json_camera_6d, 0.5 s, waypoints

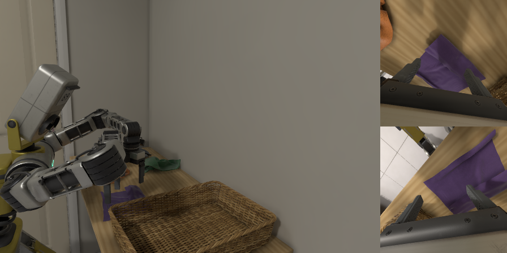R -289 248 947, -4 98 21, 2 -21 98, 100. L -250 216 1085, -4 98 21, 83 15 -53, 100. Base. Camera 532, 4 -98 -21
{"right": {"position": [-0.289, 0.248, 0.947], "rotation": [-0.999, -0.040, 0.012, 0.020, -0.209, 0.978], "gripper": 0.100}, "left": {"position": [-0.250, 0.216, 1.085], "rotation": [0.549, -0.151, 0.822, 0.835, 0.145, -0.531], "gripper": 0.100}, "base": [0.000, 0.000, 0.000]}

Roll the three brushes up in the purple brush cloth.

{"right": {"position": [-0.311, 0.260, 0.982], "rotation": [-0.931, 0.192, -0.311, -0.349, -0.217, 0.911], "gripper": 0.100}, "left": {"position": [-0.257, 0.244, 1.057], "rotation": [0.814, 0.206, 0.543, 0.503, 0.215, -0.837], "gripper": 0.100}, "base": [0.000, 0.000, 0.000]}
